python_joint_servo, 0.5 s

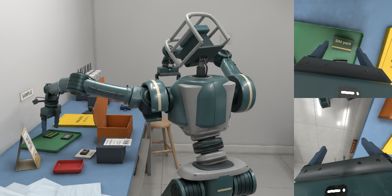R joints 115 14 -89 88 -66 97 -104, 417 -1 213, 0 0 -100, 0 100 0, 110. L joints -42 112 18 65 -68 69 -145, 434 639 45, 7 10 -99, 77 -63 -1, 87. Torso joints 271. Base. Camera -1219 651 590, 92 -30 -24, -31 -95 -1
right.servo_j([2.007, 0.243, -1.561, 1.540, -1.149, 1.694, -1.814])
right.gripper.move(0.110)
left.servo_j([-0.737, 1.950, 0.320, 1.135, -1.193, 1.201, -2.534])
left.gripper.move(0.087)
torso.move(0.271)
base.move(0.000, 0.000, 0.000)

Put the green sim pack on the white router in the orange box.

right.servo_j([2.006, 0.241, -1.562, 1.536, -1.149, 1.694, -1.816])
left.servo_j([-0.831, 1.948, 0.329, 1.129, -1.168, 1.118, -2.541])
